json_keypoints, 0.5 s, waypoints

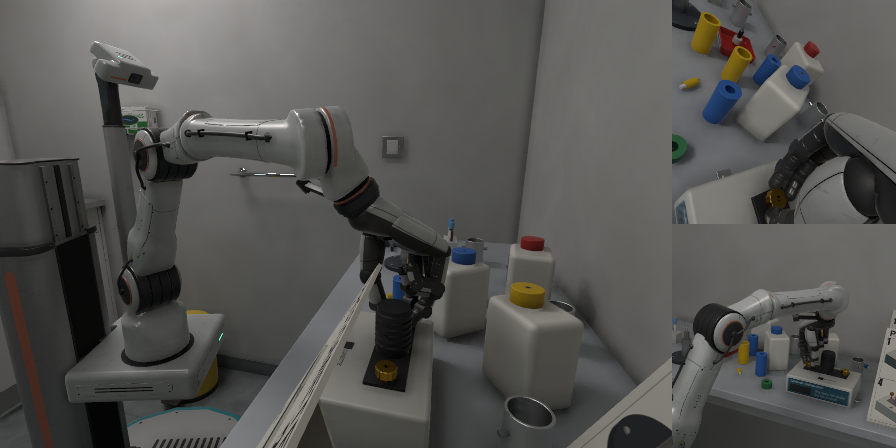R 606 -342 958, 1 -9 -100, 94 34 -2, 16, tips 20 47 176, 33 85 178, 9 83 176, -14 57 90, -30 56 81. Base. Camera 488 -845 1224, 4 97 -23, 100 -4 0
{"arm": {"points": [604.7, -330.6, 1077.6, 588.7, -348.2, 958.6, 622.7, -335.8, 957.7], "thumb": [19.7, 46.6, 175.9], "index": [33.4, 85.3, 178.0], "middle": [8.7, 82.8, 176.5], "ring": [-13.9, 56.9, 90.4], "little": [-30.3, 55.7, 81.2]}, "base": [0.0, 0.0, 0.000]}

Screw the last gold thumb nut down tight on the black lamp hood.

{"arm": {"points": [604.7, -330.0, 1078.5, 595.6, -339.8, 958.8, 615.7, -343.6, 959.3], "thumb": [27.4, 83.6, 161.4], "index": [30.9, 66.1, 171.3], "middle": [7.6, 68.6, 169.7], "ring": [-13.8, 57.8, 82.7], "little": [-29.9, 57.6, 74.8]}, "base": [0.1, -0.1, 0.000]}
